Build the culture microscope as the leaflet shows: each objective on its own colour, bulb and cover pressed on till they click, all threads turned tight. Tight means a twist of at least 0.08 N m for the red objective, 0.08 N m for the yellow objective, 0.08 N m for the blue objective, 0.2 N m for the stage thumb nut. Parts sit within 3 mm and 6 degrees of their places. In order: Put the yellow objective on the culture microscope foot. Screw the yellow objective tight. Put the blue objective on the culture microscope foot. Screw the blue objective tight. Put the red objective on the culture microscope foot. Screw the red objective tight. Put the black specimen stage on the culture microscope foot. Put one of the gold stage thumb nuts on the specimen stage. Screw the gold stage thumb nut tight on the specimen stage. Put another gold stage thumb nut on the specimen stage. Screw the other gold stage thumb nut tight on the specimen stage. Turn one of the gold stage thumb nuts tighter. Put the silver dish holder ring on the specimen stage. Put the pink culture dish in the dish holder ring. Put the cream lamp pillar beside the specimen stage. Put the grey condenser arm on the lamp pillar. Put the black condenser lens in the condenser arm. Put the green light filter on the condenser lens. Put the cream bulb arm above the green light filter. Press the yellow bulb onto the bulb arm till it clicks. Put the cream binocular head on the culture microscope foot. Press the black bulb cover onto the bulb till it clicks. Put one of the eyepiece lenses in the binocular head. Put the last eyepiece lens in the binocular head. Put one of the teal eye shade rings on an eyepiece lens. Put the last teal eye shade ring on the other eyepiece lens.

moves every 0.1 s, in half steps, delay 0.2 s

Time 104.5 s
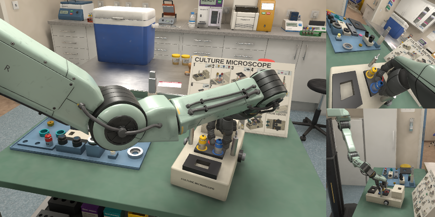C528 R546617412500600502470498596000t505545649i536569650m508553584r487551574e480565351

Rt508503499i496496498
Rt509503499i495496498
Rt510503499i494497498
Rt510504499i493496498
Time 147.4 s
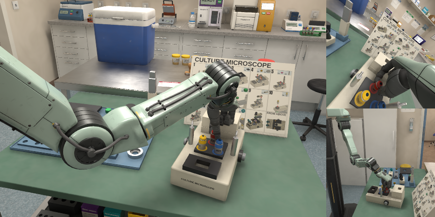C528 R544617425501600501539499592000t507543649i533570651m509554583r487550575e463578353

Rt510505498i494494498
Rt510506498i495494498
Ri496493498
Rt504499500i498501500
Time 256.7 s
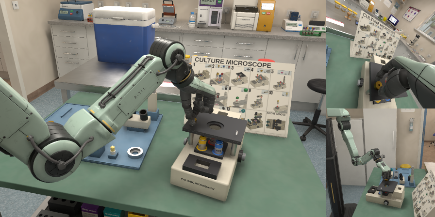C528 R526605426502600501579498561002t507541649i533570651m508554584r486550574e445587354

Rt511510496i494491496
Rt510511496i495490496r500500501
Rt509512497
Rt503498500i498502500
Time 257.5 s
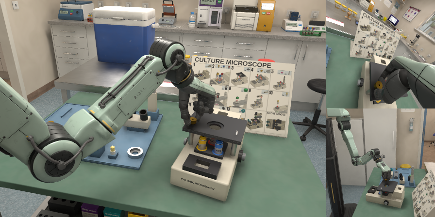C528 R525605426502600501579498561013t518533649i521578650m508554585r486550575e445587354

Rt485507500i515493500
Rt487509500i512492500
Rt495509500i505492500
Rt504511499i497490498
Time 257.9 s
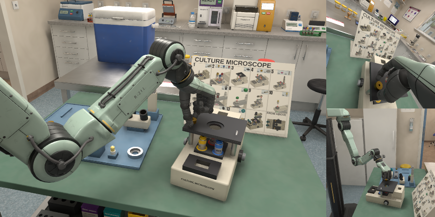C528 R525605426502600501579498561009t505536649i535575650m508554585r486550575e445587354

Rt510512499i493488497
Rt511507500
Ri495493498
Rt511505499
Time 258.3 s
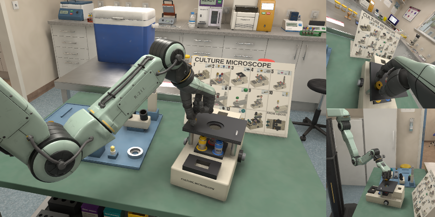C528 R525605426502600501580498561000t504544649i535567650m508554585r486550575e445587354

Rt511506498i495493497
Rt512507497i494493496
Rt513508497i494493496
Rt513509497i494492496
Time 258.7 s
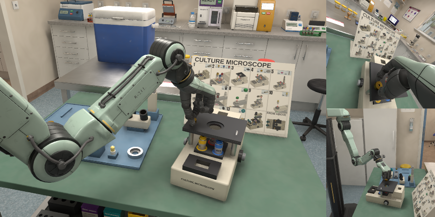C528 R526605426502600501579498561002t507541649i532570650m508554585r486550575e445587354

Rt512511497i494491497
Rt511512497
Rt505499500i497502500
Rt502497500i499504500
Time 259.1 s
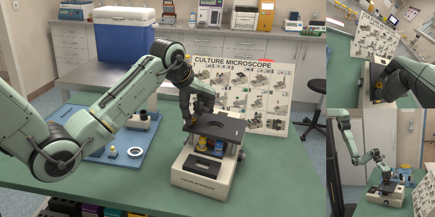C528 R526605426502600501579498561009t515536649i523574650m508554585r486550575e445587354

Rt501496500i500505500
Rt498497500i503504500
Rt491500500i508500500
Rt486505500i514495500
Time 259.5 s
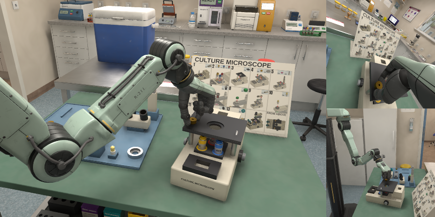C528 R525605426502600501579498561015t518532649i521579650m508554585r486550575e445587354

Rt485509500i514492500
Rt492509499i508492499
Rt501510499i500491499
Rt508512499i494489498
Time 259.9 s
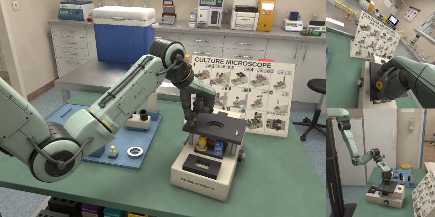C528 R525605426502600501579498561007t502537650i537573650m508554585r486550575e445587354

Rt510511499i493488497
Rt511507500i495492498
Rt511506499i495493497
Rt512506499i495493497
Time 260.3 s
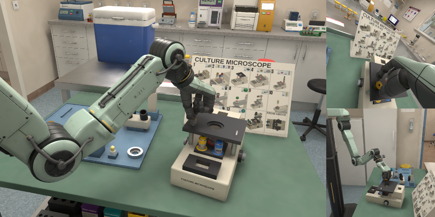C528 R525605426502600501580498561000t504544649i535568650m508554585r486550575e445587354

Rt512507498i494493496
Rt513508498i494492496
Rt514509497i494492496
Rt513510497i494491496
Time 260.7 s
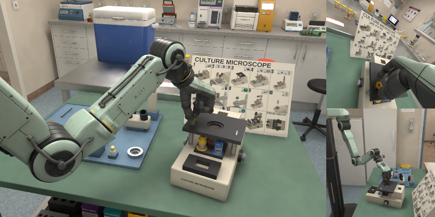C528 R526605426502600501579498561004t507540649i531571650m508554585r486550575e445587354

Rt512511496i495489496
hold
Rt503498500i498502500
Rt501495500i500505500
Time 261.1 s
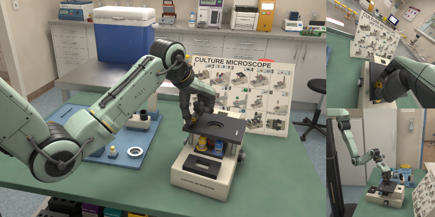C528 R526605426502600501580498561009t517536649i522575650m508554585r486550575e445587354

Rt499495500i501505500
Rt494498500i506502500
Rt487503500i512498500
Rt484508500i514493500
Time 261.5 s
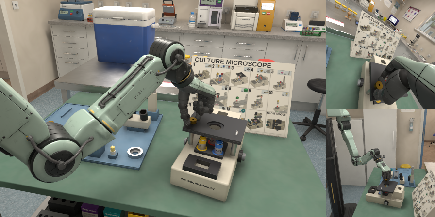C528 R525605426502600501579498561016t518532649i522579650m508554585r486550575e445587354

Rt489509500i511491500
Rt497509499i503491499
Rt506511499i496490498
Rt510512499i493488497
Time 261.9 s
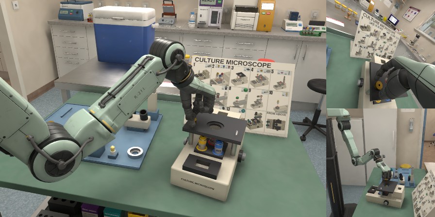C528 R525605426502600501579498561004t501539649i538571650m508554585r486550575e445587354

Rt511506500i495492498
Ri496493498
Rt511506499i495494497
Rt511507498i494493496
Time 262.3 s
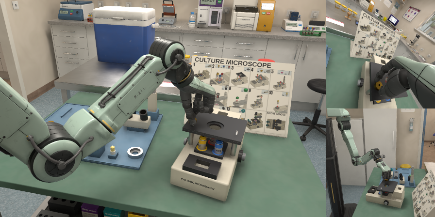C528 R525605426502600501579498561000t505543649i534568650m508554585r486550575e445587354

Rt512507497i494493496
Rt512508497i494492496
Rt512509497i494491497
Rt511511497i495491497
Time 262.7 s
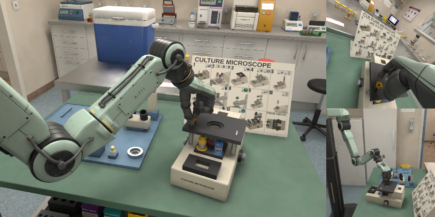C528 R526605426502600501579498561004t510539649i529572650m508554585r486550575e445587354

Rt510512497i497490497
Rt504499500i497502500
Rt502496500i499505500
Rt501495500i500506500
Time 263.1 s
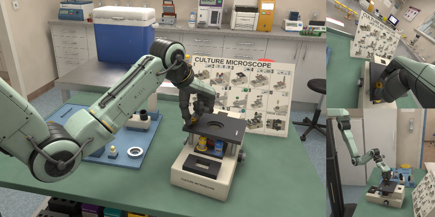C528 R526605426502600501579498561009t517536649i522574650m508554585r486550575e445587354

Rt497497500i504504500
Rt490501500i510499500
Rt485506500i514494500
Rt486509500i513491500
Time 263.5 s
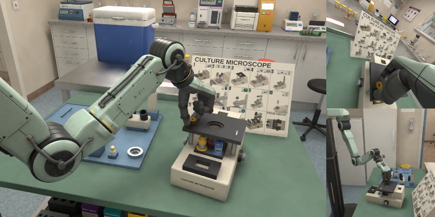C528 R525605426502600501579498561016t517531649i524580650m508554585r486550575e445587354

Rt493509499i506492499
Rt502511499i498490498
Rt509512499i494488497
Rt510511499i494489497
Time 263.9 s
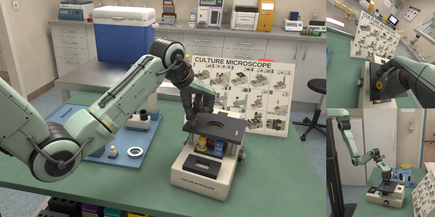C528 R525605426502600501579498561002t501541649i538570650m508554585r486550575e445587354

Rt510506500i495493498
Rt511506499i495493497
Rt511506499i494493497
Rt512506498i494493496
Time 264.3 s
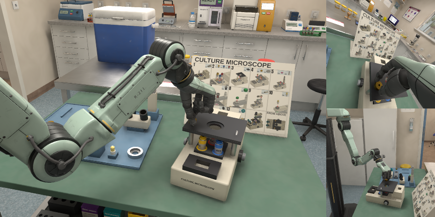C528 R525605426502600501580498561000t505543649i534568650m508554585r486550575e445587354

Rt513507497i493493496
Rt514509497i494492496
Rt513510497i494491497
Rt512512497
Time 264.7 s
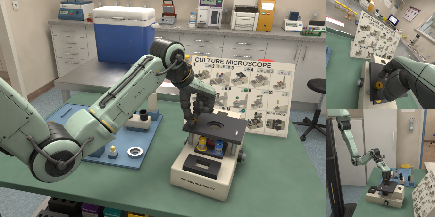C528 R526605426502600501579498561006t510538649i527572650m508554585r486550575e445587354

hold
Rt503498500i499503500
Rt501495500i500505500
Rt499496500i502505500
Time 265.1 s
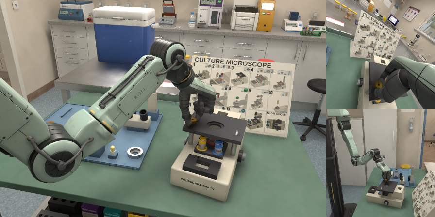C528 R526605426502600501580498561009t518536649i521575650m508554585r486550575e445587354

Rt493499500i507501500
Rt486504500i512496500
Rt484508500i514492500
Rt490509499i510492499
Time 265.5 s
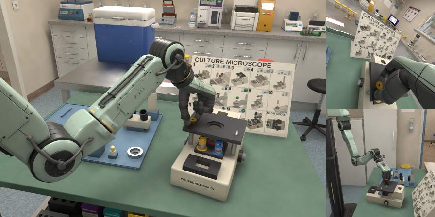C528 R525605426502600501579498561015t514532649i526579650m508554585r486550575e445587354

Rt499510499i502491499
Rt507511499i495489498
Rt510512499i493488497
Rt511507500i495492498
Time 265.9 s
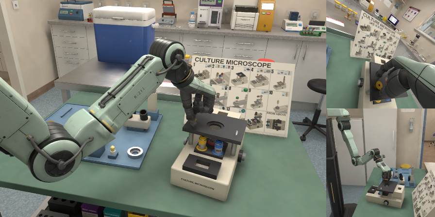C528 R525605426502600501579498561000t502543649i537568650m508554585r486550575e445587354

Rt511506500i495493497
Rt511506499i494493497
Rt511507498i494493496
Rt512508497i494492496
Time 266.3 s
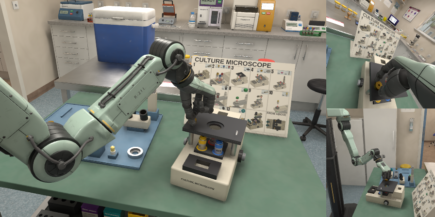C528 R525605426502600501579498561000t506542649i534569651m508554585r486550575e445587354

Rt512509497i494492496
Rt512510496i494491496
Rt511511496i495490496
hold
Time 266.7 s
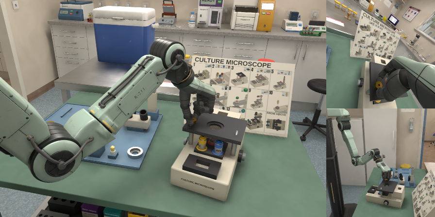C528 R526605426502600501579498561007t513538649i526573650m508554585r486550575e445587354

R498498501t502498500i498502500
Rt501496500i500505500
Rt500495500i500506500
Rt496497500i505503500
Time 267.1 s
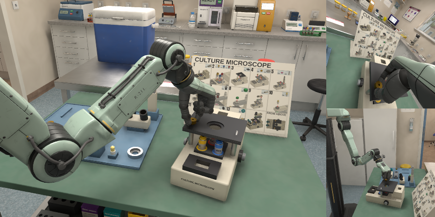C528 R526605426502600501579498561011t518535649i521575650m508554585r486550575e445588354

Rt489502500i511499500
Rt484507500i514494500
Rt486509500i512492500
Rt495509500i505491500
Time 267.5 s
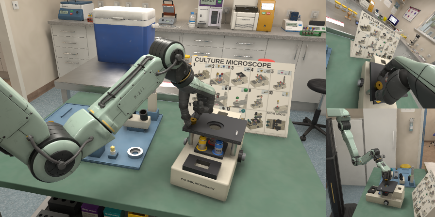C528 R525605426502600501579498561014t510533649i530578650m508554585r486550575e445587354

Rt505511499i498490498
Rt510512499i493488497
Rt511507500
Ri495493498
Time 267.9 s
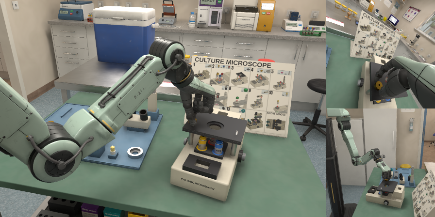C528 R525605426502600501580498561000t504544649i536567649m508554585r486550575e445587354

Rt510506499i495493497
Rt511506498i494493497
Rt512507497i494493496
Rt513508497i494493496
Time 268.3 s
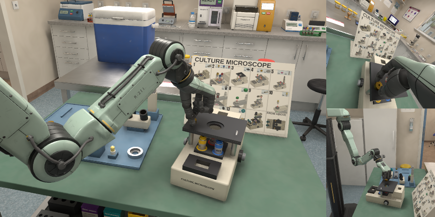C528 R525605426502600501579498561000t506542649i533569650m508554585r486550575e445587354

Rt513509497i494492496
Rt512511497i495491497
Rt511512497i497490497
Rt504499500i497502500
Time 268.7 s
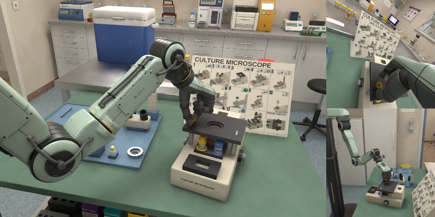C528 R525605426502600501579498561008t513537649i525574650m508554585r486550575e445587354

Rt502497500i498504500
Rt501495500i500505500
Rt498497500i503504500
Rt491500500i508500500
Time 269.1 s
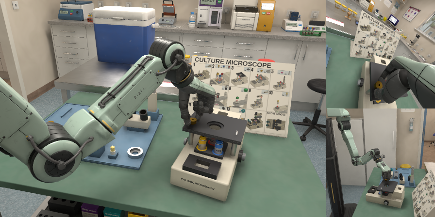C528 R525605426502600501579498561012t518534649i521577650m508554585r486550575e445587354

Rt485505500i513495500
Rt485509500i514492500
Rt492509499i508492499
Rt501510499i500491499
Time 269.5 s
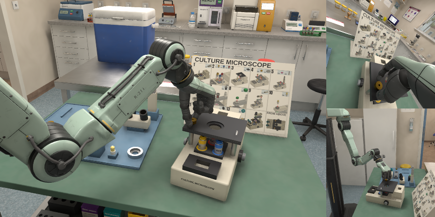C528 R525605426502600501580498561012t506534649i533576650m508554585r486550575e445587354

Rt508511499i494488498
Rt510511499i493488497
Rt510506500i495492498
Rt511506499i496493497
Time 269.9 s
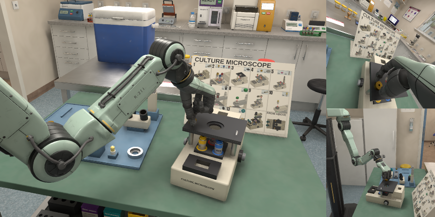C528 R525605426502600501580498561000t504544649i535567650m508554585r486550575e445587354

Rt511506499i495493497
Rt512506498i494493496
Rt513507498i493493496
Rt514509497i494492496
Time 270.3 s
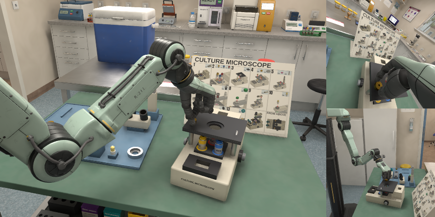C528 R525605426502600501579498561001t506541649i532569650m508554585r486550575e445587354

Rt513510497i494491496
Rt512512496
Ri498489497
Rt503498500i498503500
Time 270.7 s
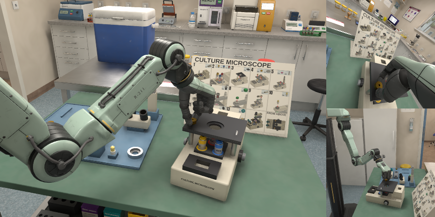C528 R525605426502600501579498561009t516536649i523574650m508554585r486550575e445587354

Rt501495500i499505500
Rt499495500i500505500
Rt494498500i506502500
Rt487503500i512498500
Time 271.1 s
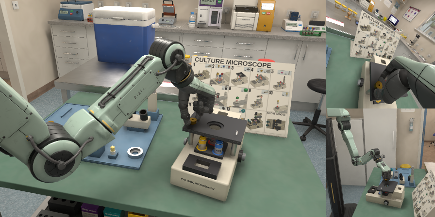C528 R525605426502600501579498561014t519533649i521578650m508554585r486550575e445587354

Rt485508500i515493500
Rt489510500i511491500
Rt497510499i503491499
Rt506511499i496489498
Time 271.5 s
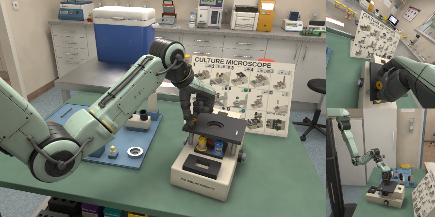C528 R525605426502600501580498561009t504536649i536575650m508554585r486550575e445587354

Rt510512499i493488497
Rt511506500i495492498
Ri495493497
Rt511506499i495493497
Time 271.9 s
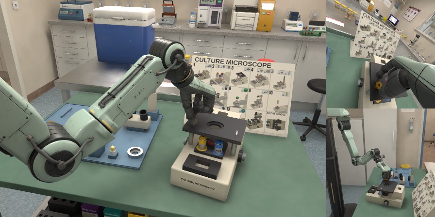C528 R525605426502600501580498561000t504544649i535567650m508554585r486550575e445587354

Rt512506498i494493496
Rt513507498i494493496
Rt513508497i493492496
Rt513509497i493491496
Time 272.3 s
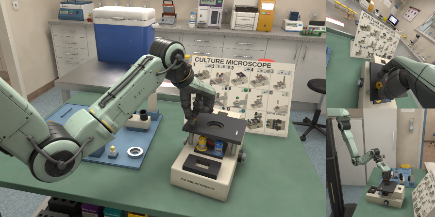C528 R525605426502600501579498561003t507540649i532570650m508554585r486550575e445587354

Rt513511497
Ri497490497
Rt504499500i497502500
Rt502497500i499504500
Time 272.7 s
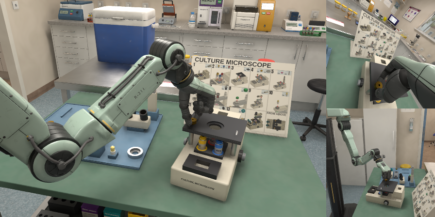C528 R525605426502600501579498561009t516536649i523574650m508554585r486550575e445587354

Rt501496500i500505500
Rt497497500i504503500
Rt490501500i510499500
Rt485506500i514494500
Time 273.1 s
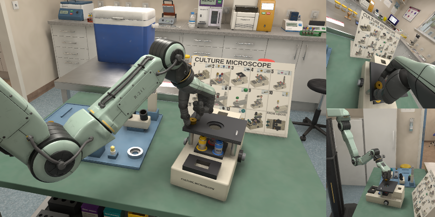C528 R525605426502600501579498561015t518532649i521579650m508554585r486550575e445587354

Rt486509500i513492500
Rt493509499i506492499
Rt503510499i499491498
Rt509512499i494488497
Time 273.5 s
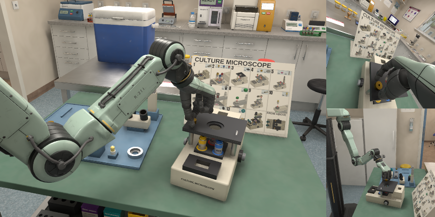C528 R525605426502600501579498561006t501538649i537573650m508554585r486550575e445587354

Rt510511499i494489497
Rt511506500i495492498
Rt511506499i494493497
Rt512506499
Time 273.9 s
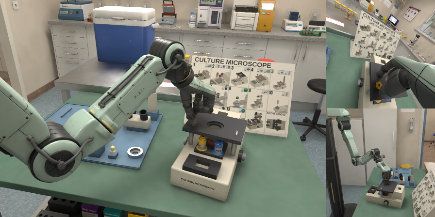C528 R525605426502600501580498561000t504544649i535568650m508554585r486550575e445587354

Rt513507498i494493496
Rt513508497i494492496
Rt513509497i494491496
Rt511511497i494490497
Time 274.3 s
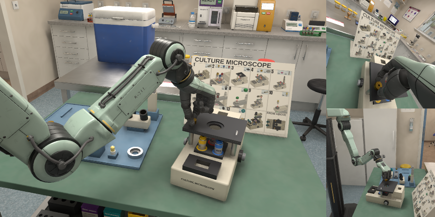C528 R526605426502600501579498561005t509539649i530572650m508554585r486550575e445587354

Rt510512497i495489497
hold
Rt502497500i499503500
Rt500494499i500506499
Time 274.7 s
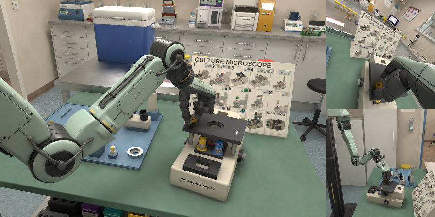C528 R526605426502600501579498561008t518537649i521574650m508554585r486550575e445587354

Rt498495499i502505499
Rt492499500i507502500
Rt487504500i513496501
Rt485508500i514492500
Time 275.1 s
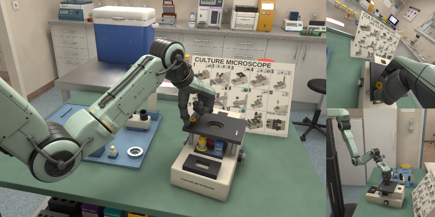C528 R525605426502600501579498561016t517532648i522579649m508554585r486550575e445587354

Rt490509500i509491500
Rt499510500i502491499
Rt507512499i495489498
Rt510512499i493488497
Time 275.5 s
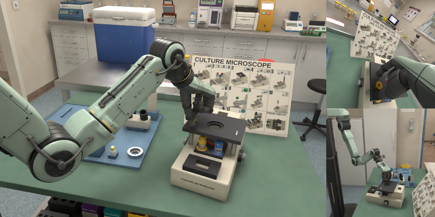C528 R525605426502600501579498561004t501540649i538571650m508554585r486550575e445587354

Rt510506500i495493498
Rt510505499
Rt511506499i496494497
Rt511506499i495494497
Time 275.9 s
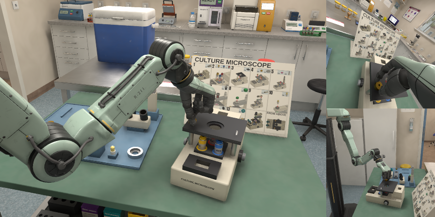C528 R525605426502600501579498561000t505543649i534567650m508554585r486550575e445587354

Rt512507498i495494496
Rt512507498i495493496
Rt513507498i495493497
Ri495492497
